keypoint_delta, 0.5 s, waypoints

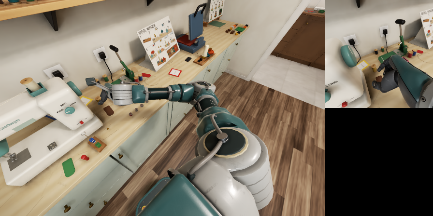R -301 422 374, -71 70 -6, -12 -3 99, 19, tips 15 23 125, 15 71 125, 6 43 74, -10 40 66, -21 39 59. Base. Camera 573, 0 80 60, 100 0 0

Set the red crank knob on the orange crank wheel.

R499499500501502504502502495i500500499m500500500r500500500l500500500 B490516511
